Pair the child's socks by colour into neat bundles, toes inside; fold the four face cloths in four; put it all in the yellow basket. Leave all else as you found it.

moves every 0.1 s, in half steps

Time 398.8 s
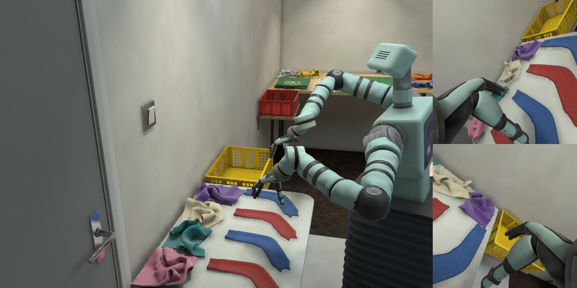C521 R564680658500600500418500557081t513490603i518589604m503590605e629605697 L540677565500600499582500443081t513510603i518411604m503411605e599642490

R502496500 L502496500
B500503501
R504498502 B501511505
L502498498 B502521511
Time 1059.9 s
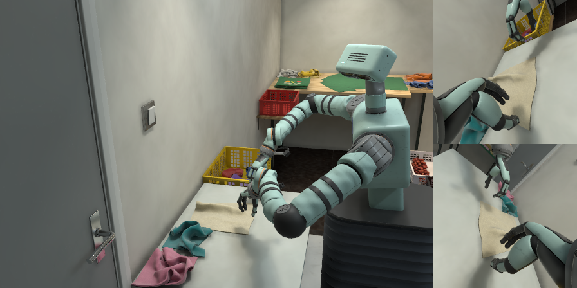C521 R538700642497600498420496440031t513519604i518562605m503563605e608635706 L523703587498600503561503421031t513482604i518439605m503438605e546656494

R474522483t500509498i500494499m500496499 L490514501500506500500t500491498i500506499m500504499
R472526481502500500500t500496501i500501501m500499501 L490520503500506500500t500503501i500499501m500500501
R472532483502500500500 L490524503500508500500i500498501
R476534484 L492526501500508500500
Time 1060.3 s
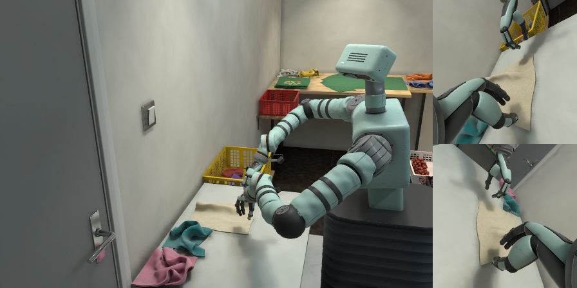C521 R531706638498600498420497439028t513520604i518560605m503561605e601640701 L521708588498600502556503417028t513481604i518440605m503439606e546657495

R482536486500498500500i500501500 L494528501500508500500t500502500m500499500
R487536491 L496532500500508502500
R491536495 L498532500500508502500
R498536496 L500532500500506500500
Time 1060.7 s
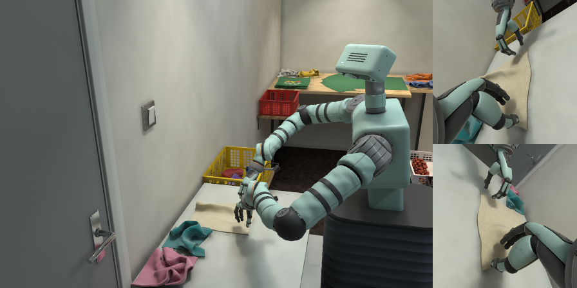C521 R528715636498600498421497439031t513517605i518561605m503561605e598646697 L519715588498600502551503414031t513483605i518439606m503439606e547660496

R502532498 L502532500
R502526500 L504526500
R502520500 L502520500
R502510500 L502510500
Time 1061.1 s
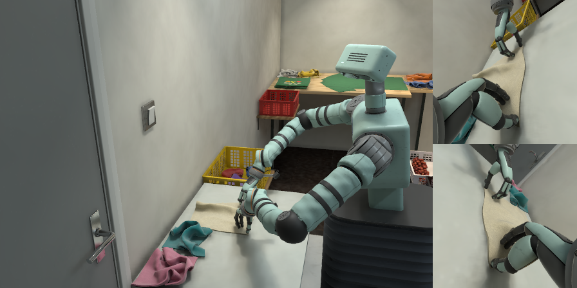C521 R528721636498600498421497439031t513517605i518561605m503561605e598650695 L519722588499600502550503413032t513483604i518439606m503439605e549663497

hold
Rm500501500
hold
hold
Rt500505500i500495500m500495500 Lt500495500i500506500m500505500
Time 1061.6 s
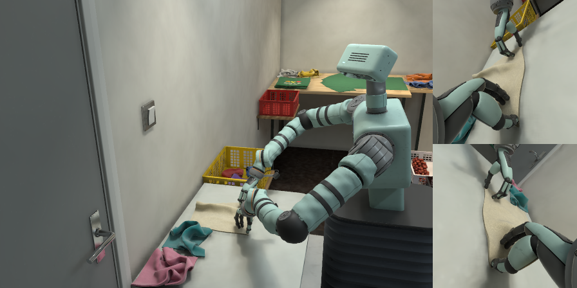C521 R528722636498600498421497439031t512518604i518561605m503561605e598650695 L519722588498600502550503413031t512482604i518439606m503439605e549663497

R502506498 L500504502
Ri500495500m500495500 Li500506500m500505500
R500506498t501505500i500494500m500495500 L502504502t501496500i500506500m500505500
R500506498t501505500m500495500 L502504502t501496500i500506500m500505500
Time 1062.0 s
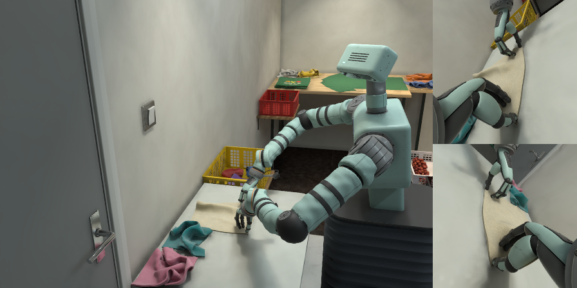C521 R528722635498600498421497439021t512521605i518554606m503554605e598650695 L520722588498600502550503413020t512478604i518446606m503445605e548663497

R502506496t501505500i500494500m500495500 L502504502t501496500i500507499m500505500
R502506496t501506500i500494500m500495500 L502504502t501496500i500507499m500505500
Rt501506500i500494500m500495500 L502504502t501496500i500506500m500505500
R500506498t501506500i500493500m500495500 L502504502t501495500i500505500m500505500
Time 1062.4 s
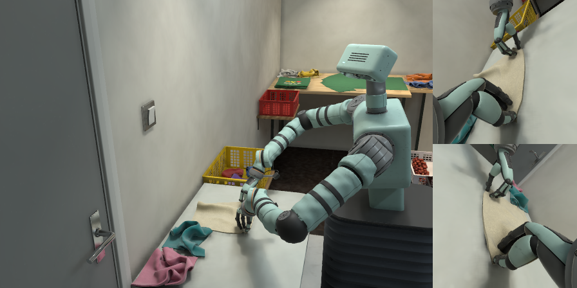C521 R527721635498600498421497439011t512525605i518549606m503548605e597650695 L520722589498600502550503413010t512475604i518452606m503452605e548663498

R500506496t501506499i500493499m500495500 L502504504i500506500m500505500
Rt501506500i500492499m500495500 Lt500495500i500507499m500505500
Rt501506500i500493498m500495500 L502504502t500495500i500507498m500505500
R504506500t501501500m500494500 Lt500495500m500505500
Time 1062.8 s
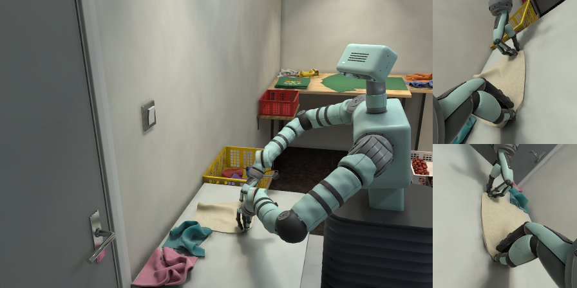C521 R527721634498600498421497439004t512528606i519544606m503544606e597650694 L520722590498600502550503413000t512471605i518459605m503457605e548663498

Ri499498499m500493499 Lt501494500m500505500
Rt501509497i499495498m501497498 Lt501493500m500501500
Rt502518495i498491497m501496497 Lt501493498i499500500m501503499
Rt503525491i498486494m501494496 L502506498t502485495i499506498m501506497
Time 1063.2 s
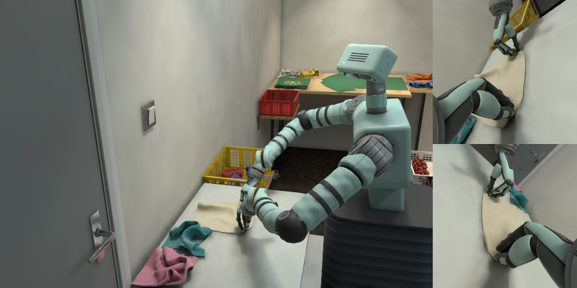C521 R527721634497600498421497439002t512528605i518543606m503543606e597650694 L520721590498600502550503413000t512469605i518461604m503457606e548663498

R502506500t503525490i498485493 Lt503478491i498511495m501510496
Rm500492496 Lt503478490i498512494m501510495
Rt503525490 Lt503478490m501510495
Ri496486494m501491496 Lm500510495
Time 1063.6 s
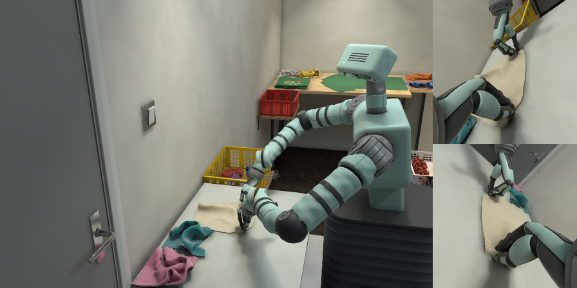C521 R527721634498600498421497439001t512529605i520542605m502543606e597650694 L520722590498600502550503413000t512466604i518463604m507459606e548664498

hold
R502504502 L502502500
R502498502500502500500t504526490i498486493 L502498500
R504490500500504500500 L502490500
